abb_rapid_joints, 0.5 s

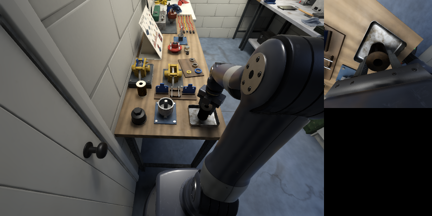R joints 11 20 100 0 61 -148, 427 -71 70, 0 0 -100, -69 -73 0, 54. Torso joints 438. Base. Camera 16 153 597, 62 0 -78, 0 -100 0
MoveAbsJ [11.1,19.9,99.5,0.2,60.5,-147.7], vmax, fine, tool0;
g_MoveTo 54.1;
Set_torso [437.5];
Set_base [0.0,0.0,0.0];

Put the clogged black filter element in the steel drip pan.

MoveAbsJ [11.1,19.8,99.5,0.2,60.7,-147.8], vmax, fine, tool0;
g_MoveTo 68.1;
Set_base [0.0,-0.1,0.0];
